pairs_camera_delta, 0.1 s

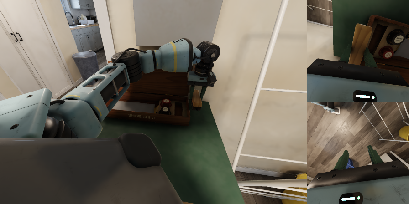R 366 360 10, 0 80 60, 64 -46 62, 58. L 209 -26 591, 0 80 60, -99 -9 12, 37. Base. Head 61 36. Camera 446, 0 -80 -59

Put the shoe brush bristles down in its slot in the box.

R: position x=+0 y=+0 z=+0 | L: position x=-47 y=+2 z=+5 rotation rx=-0.3 ry=-0.1 rz=+0.1 grip=-37 | base forward=+0 left=+0 turn_left=+0.0 | head pan=-0.1 tilt=+0.0
